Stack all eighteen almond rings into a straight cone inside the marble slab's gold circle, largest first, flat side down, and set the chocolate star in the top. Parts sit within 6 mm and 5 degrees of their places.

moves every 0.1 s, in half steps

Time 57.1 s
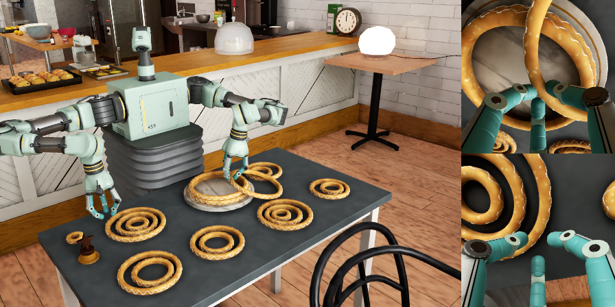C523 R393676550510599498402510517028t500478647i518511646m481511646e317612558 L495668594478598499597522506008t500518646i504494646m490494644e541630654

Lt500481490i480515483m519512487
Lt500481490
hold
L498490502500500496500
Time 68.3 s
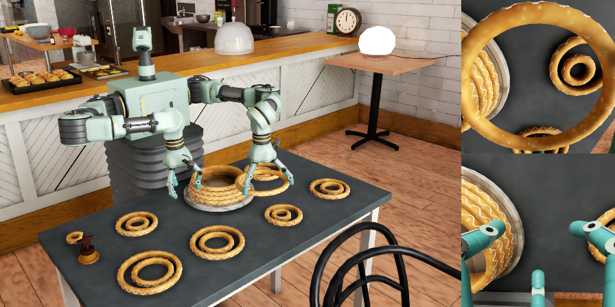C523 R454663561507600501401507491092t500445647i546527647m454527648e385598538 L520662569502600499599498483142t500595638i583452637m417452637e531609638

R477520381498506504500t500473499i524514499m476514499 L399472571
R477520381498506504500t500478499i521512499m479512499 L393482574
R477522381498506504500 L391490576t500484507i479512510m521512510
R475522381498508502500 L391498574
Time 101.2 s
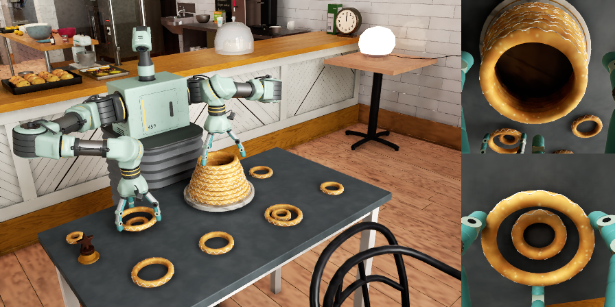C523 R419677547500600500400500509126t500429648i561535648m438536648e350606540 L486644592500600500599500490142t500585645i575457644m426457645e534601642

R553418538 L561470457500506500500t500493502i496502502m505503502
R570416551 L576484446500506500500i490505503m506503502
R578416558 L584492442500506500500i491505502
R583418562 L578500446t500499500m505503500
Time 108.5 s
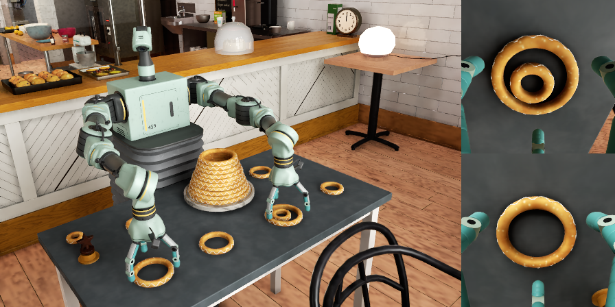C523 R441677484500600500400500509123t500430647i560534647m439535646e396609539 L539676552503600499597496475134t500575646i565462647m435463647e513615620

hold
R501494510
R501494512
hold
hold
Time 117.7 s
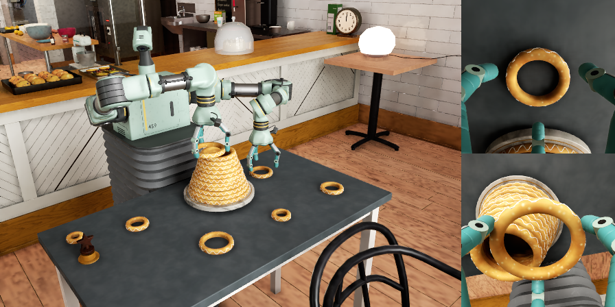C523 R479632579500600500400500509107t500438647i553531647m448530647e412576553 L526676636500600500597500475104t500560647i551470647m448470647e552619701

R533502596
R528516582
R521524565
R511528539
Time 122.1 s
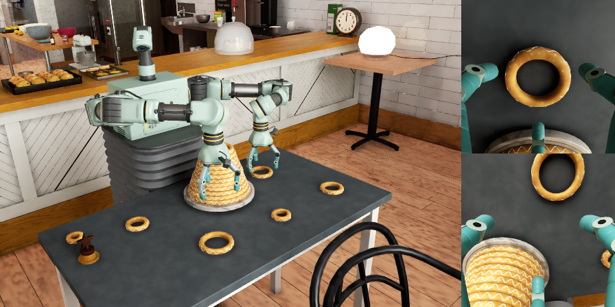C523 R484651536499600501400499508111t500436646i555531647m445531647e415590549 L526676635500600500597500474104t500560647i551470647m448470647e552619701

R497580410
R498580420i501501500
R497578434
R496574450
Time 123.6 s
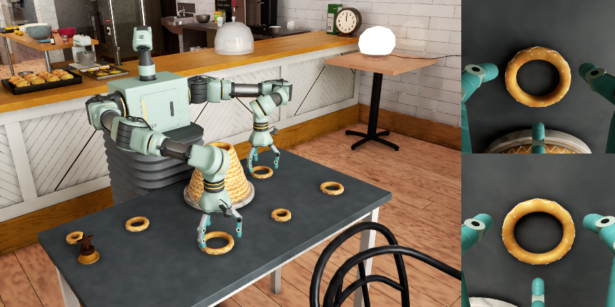C523 R484676516500600500400500508115t500434647i557533647m444532647e422609550 L526676635500600500597500475104t500560647i551470647m448470647e552619701

hold
hold
R496512502
R496528500t500501500m501500500
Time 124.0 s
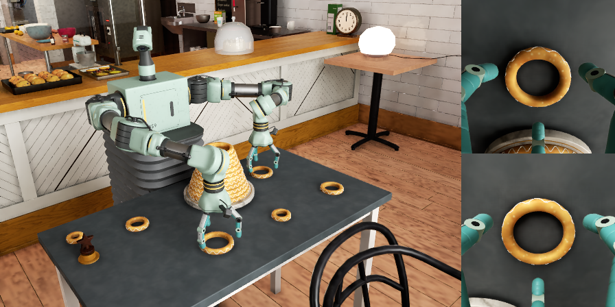C523 R484678516500600500400500508115t500434647i557533647m444532647e422609549 L526676635500600500597500474104t500560647i551470647m448470647e552619701

R496536502t500505501i495497501m506497501
R496532502t500504500i498499500m503498500
R496520502i497498500m503498500
Rt500506500i492496500m507495500
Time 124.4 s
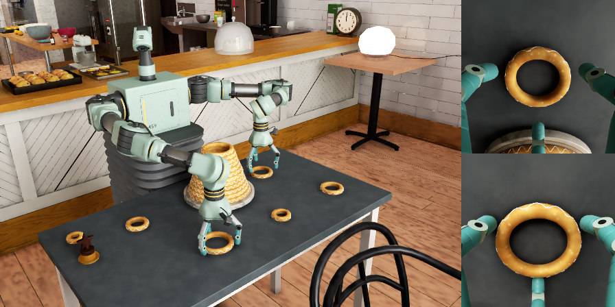C523 R484683516500600500400500508106t500439647i553531647m448530647e422612549 L526676635500600500597500474104t500560647i551470647m448470647e552619701

R496502502t500502500i497498500m504498500
R496502502t500502500i501501500m499500500
Rt500500499i497499500m504498500
Rt500506500i489494500m511494500
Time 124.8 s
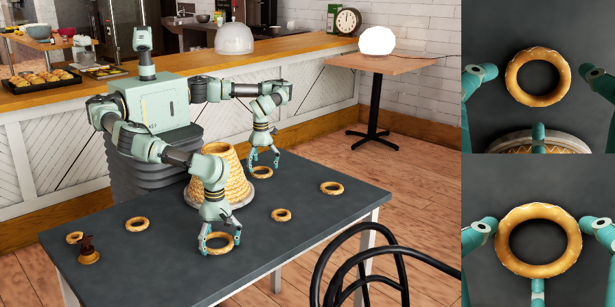C523 R484684516500600500400500508101t500441647i552530647m450528647e422613550 L526676635500600500597500474104t500560647i551470647m448470647e552619701

Rt500511500i482489499m518490499
Rt500512500i481489499m519490499
Rt500512500i482490499
R496496502i482491499
R496486502
R496472502
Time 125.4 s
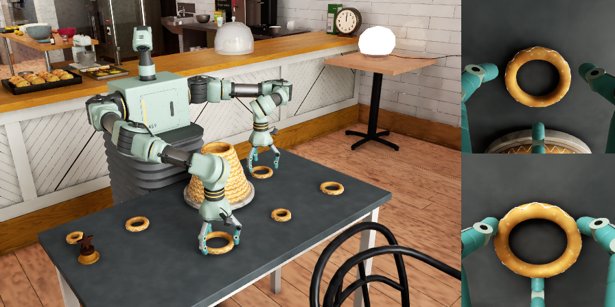C523 R484683516500600500400500508097t500442647i550528647m452527647e422613550 L526677635500600500597500474104t500560647i551470647m448470647e552619701

R495450508
R496430522
R495414544
R497406566
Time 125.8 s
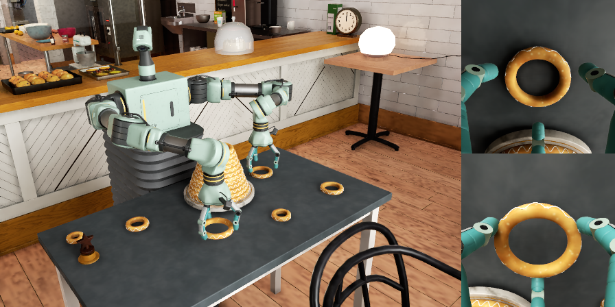C523 R484671521500600500400500508097t500442647i550528647m452527647e419605548 L526676635500600500597500474104t500560647i551470647m448470647e552619701

R496404583m516490499
R497404592
R497406596
R497406598e489448511
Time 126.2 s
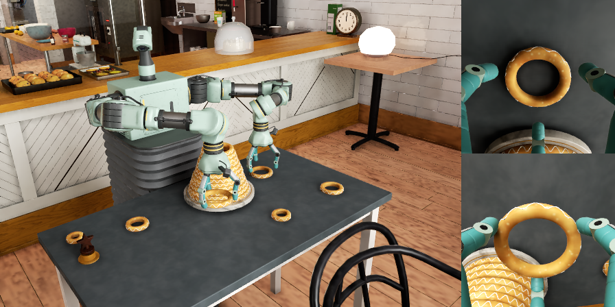C523 R484654538500600500400500508097t500442647i549528647m451527647e414592548 L526676635500600500597500475104t500560647i551470647m448470647e552619701

R495408601e495450514
R495410601e503448520
R497418600
R497426600
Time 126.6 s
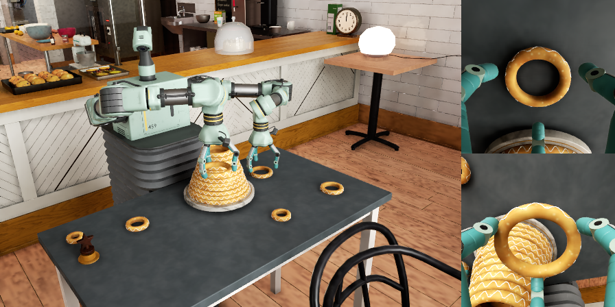C523 R484638556500600500400500508097t500442647i549528647m451526647e413582551 L526676635500600500597500474104t500560647i551470647m448470647e552619701

R497438598
R497446594
R497460590i484490499
R497472590
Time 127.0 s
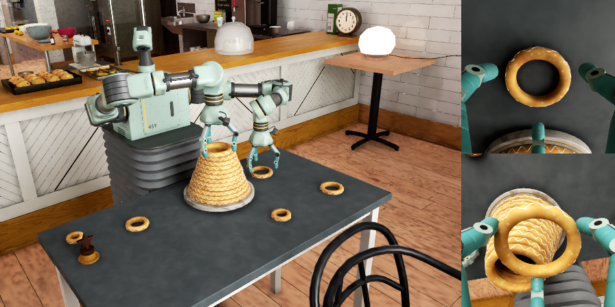C523 R484630573500600500400500508097t500442647i549528647m452526647e416575556 L526676635500600500597500474104t500560647i551470647m448470647e552619700

R495488595
R495498599
R496512588
R497524572
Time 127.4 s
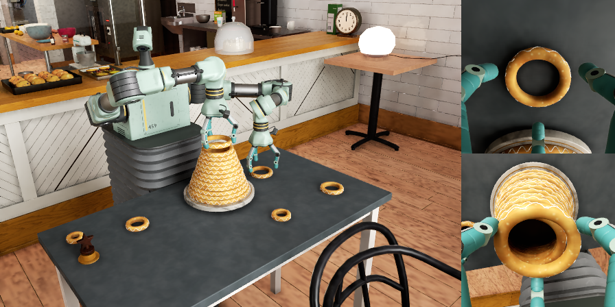C523 R484630590500600500400500508097t500442647i550528647m452526647e420574559 L526676635500600500597500474104t500560647i551470647m448470647e552619700

R497528546
R496526522
R496514506
hold
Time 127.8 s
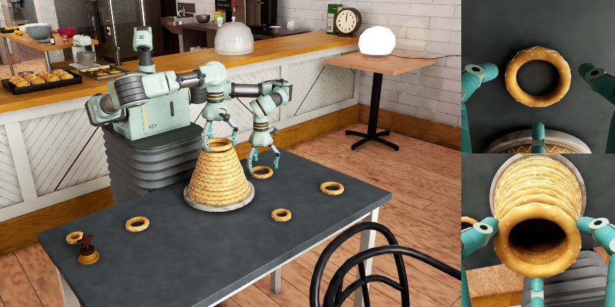C523 R484635594500600500400500508097t500442647i550528647m452526647e423577559 L526676635500600500597500474104t500560647i551470647m448470647e552619700

R498500500
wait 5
R496498498
hold
hold
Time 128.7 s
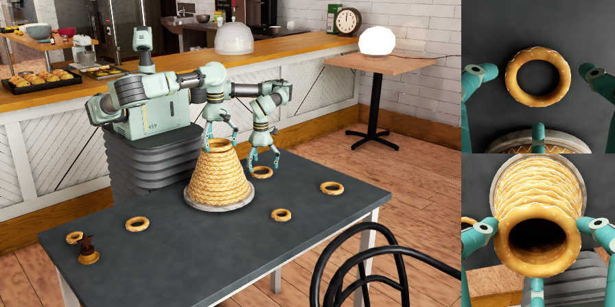C523 R484635594500600500400500508097t500442647i550528647m452526647e423577559 L526676635500600500597500474104t500560647i551470647m448470647e552619700

hold
R498500502 L500512500t500499500
R498504504t500509500i488492500m512493499 L500528502t500498500
R496506504t500503500i496497500m504498500 L500536502i499501500m501500500
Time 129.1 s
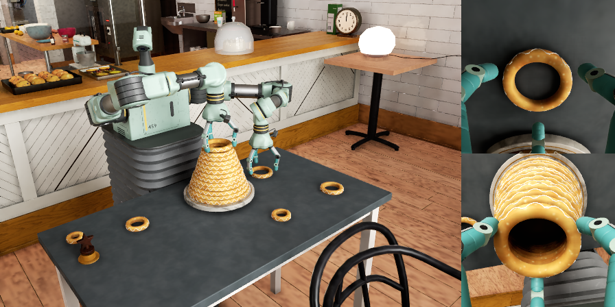C523 R485636594500600500400500508098t500442647i550527647m452527647e423578559 L526680635500600500597500474103t500559647i551470647m448470647e552620701

R496504502t500499500i501500500m499500500 L498530502t500497500i497502500m503502500
Rt500498500i502501500m498501500 L498518500t500497500i496502500m504502500
Rt500497500i502502500m497502500 L496508500t500498500i498501500m502501500
Rt500496500i503502500m497502500 L498502500t500497500i496502500m504502500
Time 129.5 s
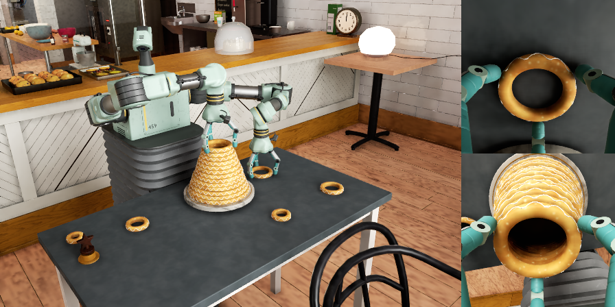C523 R484636594500600500400500508104t500439647i552529647m449528647e424578559 L526683635500600500597500474096t500556647i548472647m451472647e551623701

Rt500494500i506504500m494505500 L498500500m504502500
Ri504503500 L498500500t500498500i497502500m504502500
Lt500498500i496502500m504502500
Lt500497500m499500500
Ri501501500 Lt500501500i501500500m499500500
Lt500497500i494504500m507504500
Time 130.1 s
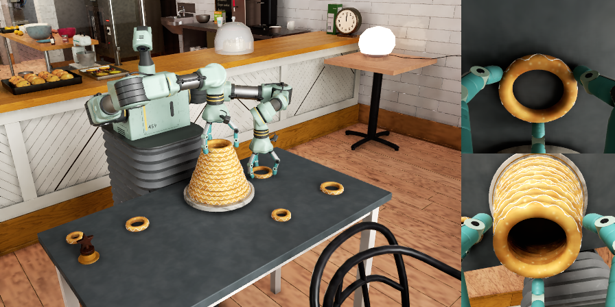C523 R484636594500600500400500508116t500433647i557532647m443532647e424578559 L526684635500600500597500474092t500554647i546473647m453473647e551623701

R498496500 L498496500t500491499i487508499m515508499
R498484500 L498488500t500486498i481511497m519511497
R496472498500502498500 L498474500
R486456495 L496448498
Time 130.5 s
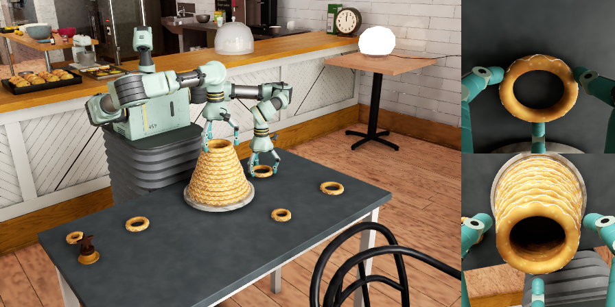C523 R485633594500600500400500508116t500433647i557533647m443533647e423577559 L526681635500600500597500475087t500552646i544474647m456475647e551622701

R473450486 L492424497
R452454469 L485408489
R435470455t500505500i498499500m503499500 L479400481
R426488445t500513500i491495500m509495500 L472398472
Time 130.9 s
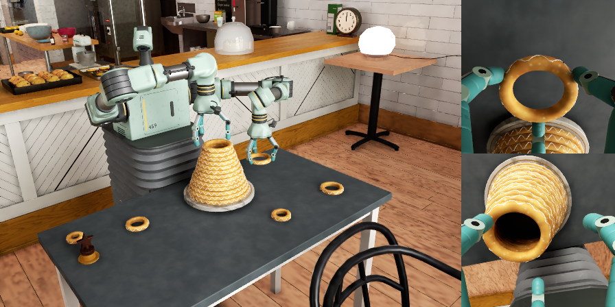C523 R476626588501600500400501509112t500436647i556532647m445532647e415572557 L524665633500600500597500474086t500552646i544474646m456475647e552615698

R424502443m510495500 L465396466
R424518443i491495500m509494500 L457398459
R422532444t500504500i497498500m503498500 L451398453
R418548442t500503500i497498500m504498500 L446400448
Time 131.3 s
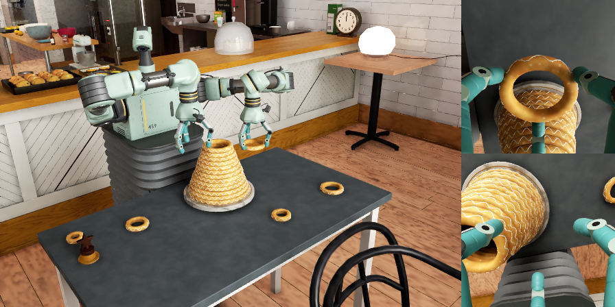C523 R462631578501600500400501509091t500447647i547527647m454526647e400575549 L516647626500600500597500475086t500552646i544474646m456475647e551605686

R413562438t500503500i496498500 L442404444
R411572438t500500499 L438410440
R413580438t500499500i499500500m501499500 L435418439
R416584442t500504499i494497499m506496499 L437432438
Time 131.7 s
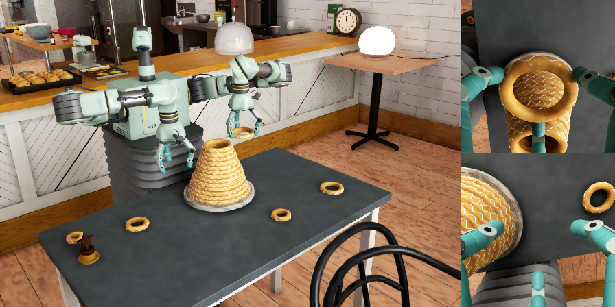C523 R447644566501600500400501509086t500448647i544525647m457525647e383583542 L505632615500600500597500474086t500552646i544474646m456475647e546594671

R418586442t500501500i500500499m500499500 L440446440
R420586444t500506500i493496499m506497499 L442462444
R422586444t500499500i502501500m497502500 L442474444
R422586444t500499500 L440490442
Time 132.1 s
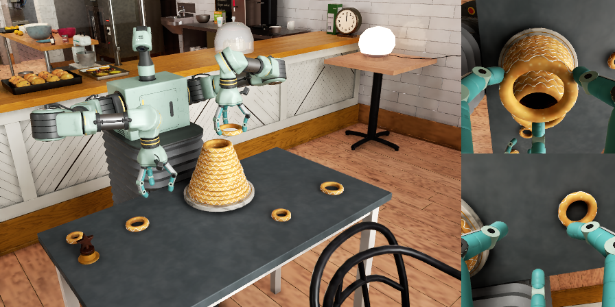C523 R432660556501600500400501509080t500451646i541524646m459524646e366594539 L495625604500600500597500474086t500552646i544474646m456475647e539587656

R424584445 L440500440
R430574451 L446516446i484511498
R443560460 L457526457
R460542473 L474528476
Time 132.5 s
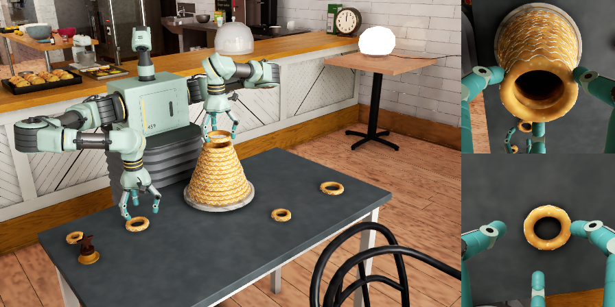C523 R420674547501600500400501509084t500450646i543525646m457525646e352603540 L485629594500600500597500474086t500552646i544475647m456475646e532588644

R475526484 L489524491
L498514502
R496502500
R500498502
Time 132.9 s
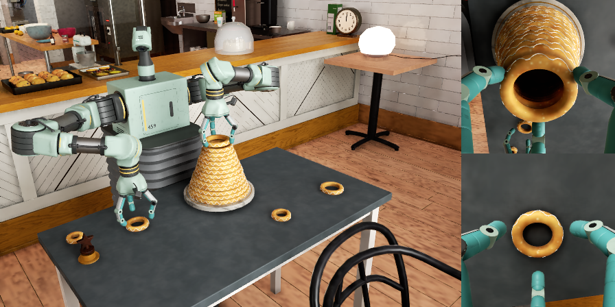C523 R418677545501600500400501509084t500450646i543525646m456525646e348605541 L484631593500600500597500475086t500552646i545476647m456475646e531591642

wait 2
Li483509498
hold
R504496506 L502498506
hold
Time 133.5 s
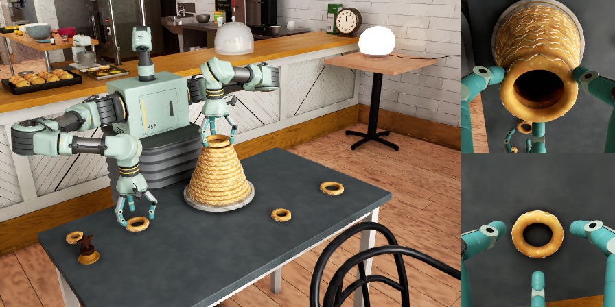C523 R418677545501600500400501509084t500450646i543525646m456525646e349605541 L484631594500600500597500474086t500552646i544475647m456475646e532591642

hold
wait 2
R500496502 L500500504
L500504504t500490500i488507499m512508499
L500504504t500497500i496502500m504503500
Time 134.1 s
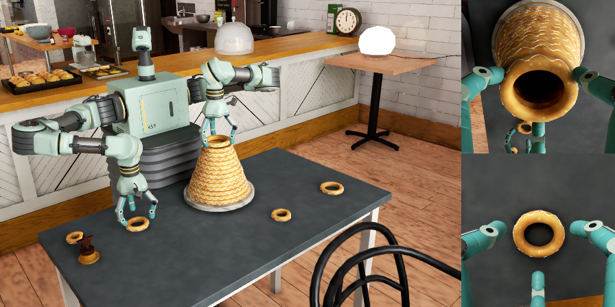C523 R418676545501600500400501509084t500450646i543525646m456525646e349605541 L485632594500600500597500474086t500552646i544475647m456475646e532591643

L500504502t500501500i501500500m499500500
L500500502t500502500i502499500m499499500
Lt500503500i502499500m498498500
L500486504t500504500i503498500m497498500e496496496
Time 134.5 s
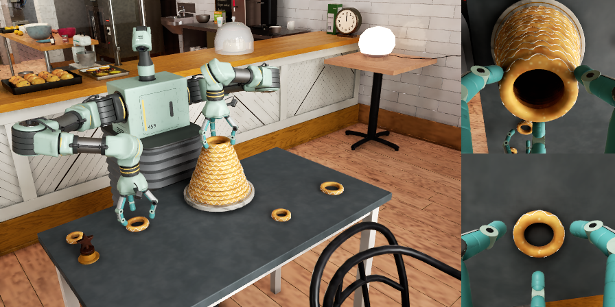C523 R418676545501600500400501509084t500450646i543525646m456525646e349605541 L485633594500600500597500474092t500555647i547474647m454474647e532591643

L500472504t500507500i507496500m493495500e494488496
L508456503500500498500t500505500i506496500
L522450504
L547456507
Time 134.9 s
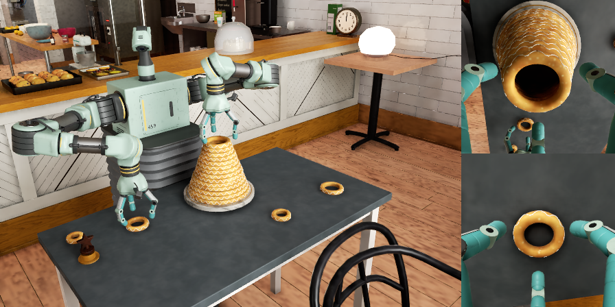C523 R418676545501600500400501509084t500450646i543525646m456525646e349605541 L486626594501600500597499474106t500561647i553470647m448470647e531587643

L571470507t500494500i497502500m503502500
L587486508i496502500m504502500
L595500507500500498500i496502500m504502500
L599516509t500499500i498501500
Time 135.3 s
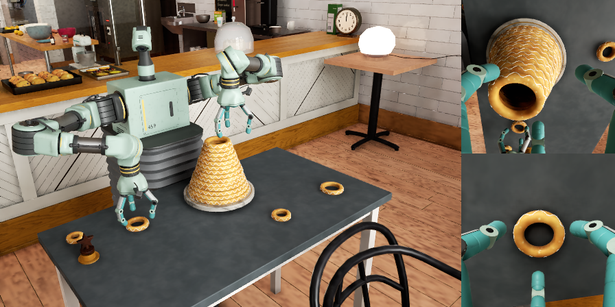C523 R419676545501600500400501509084t500450646i543525646m456525646e349605541 L500623594501600500597499474097t500556647i550471647m451471647e535584652

L603528509t500495500i493504500m507505500
L607542508t500503500i499501500m501501500
L609552508498500498500t500496500i492505500m508505500
L611560508t500501500i502499500m498499500
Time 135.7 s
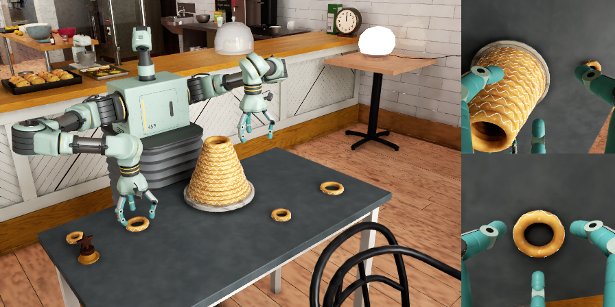C523 R418676545501600500400501509084t500450646i543525646m456525646e349605541 L519630595501600500597499474090t500555647i545474647m455474647e541588660

L609564508m497498500
L607566508500500498500
L605568508
L605570508
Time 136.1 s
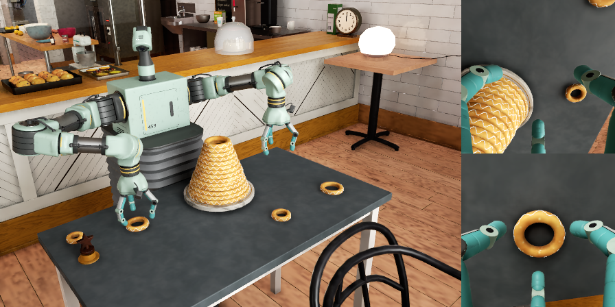C523 R419676545501600500400501509084t500450646i543525646m456525646e349605541 L539643596502600500597498474093t500555647i547473647m453473647e545595665

L607570506498500496500
L607570506
L605568508
L605568508
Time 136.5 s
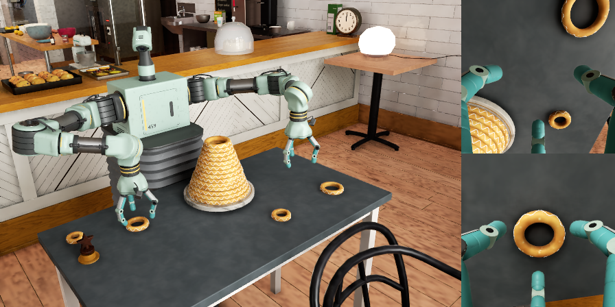C523 R419676545501600500400501509084t500450646i543525646m456525646e349605541 L559656596503600499597497474094t500555647i548473647m452473647e547602667

L605568506
L603568507500500496500
L599564507
L587556506
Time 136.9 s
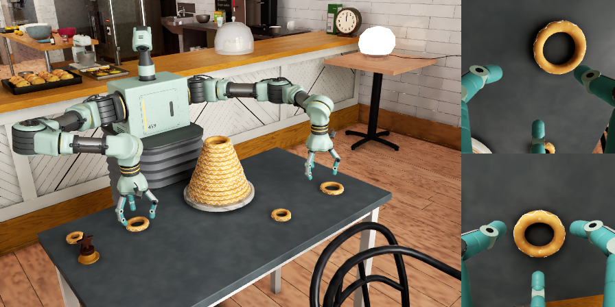C523 R419676545501600500400501509084t500450646i543525646m456525646e349605541 L578668597503600499597497474094t500555647i548473647m452473647e545609662

L571546505
L548532503
L530520504
L514508503
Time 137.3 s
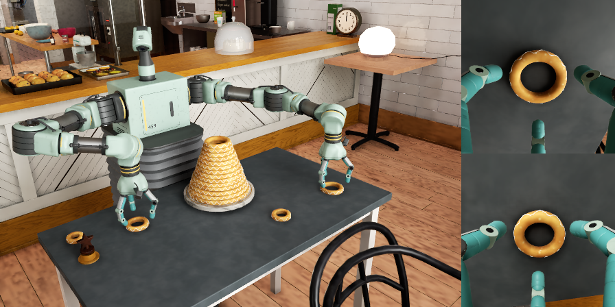C523 R419676545500600500400500509084t500450646i543525646m456525646e349605541 L589676597504600499597496474094t500555647i548473647m452473647e541614653

hold
hold
hold
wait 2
L494496504
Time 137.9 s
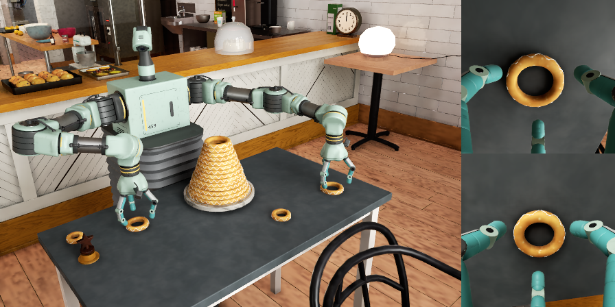C523 R419676545501600500400501509084t500450646i543525646m456525646e349605541 L590676597504600499597496474094t500555647i548473647m452473647e541614651

L492496505
hold
hold
hold
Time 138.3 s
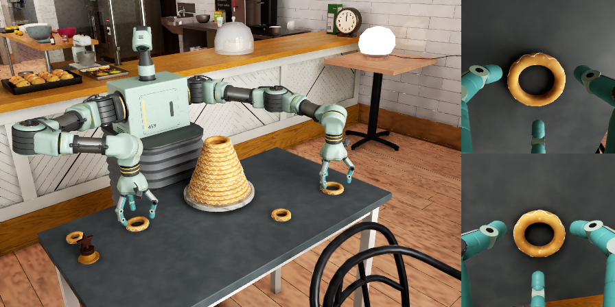C523 R419676545501600500400500509084t500450646i543525646m456525646e349605541 L589676597504600499597496474094t500555647i548473647m452473647e541614652

L496514504
L496530504t500499500i499500500m501500500
L496538504t500495500i494503500m506503500
L496530502t500497500i497501500m503502500
